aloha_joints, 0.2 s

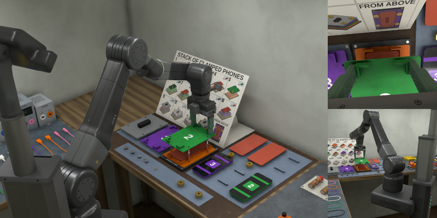R joints 27 52 62 0 67 14, 579 -343 93, 0 0 -100, -66 -75 0, 82. Torso joints 472. Camera -1004 -496 1038, 87 16 -47, 15 -99 -7
[0.477, 0.900, 1.076, -0.003, 1.165, 0.243, 0.75, 0.472]

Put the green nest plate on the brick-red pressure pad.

[0.476, 0.907, 1.079, -0.002, 1.158, 0.244, 0.65, 0.472]
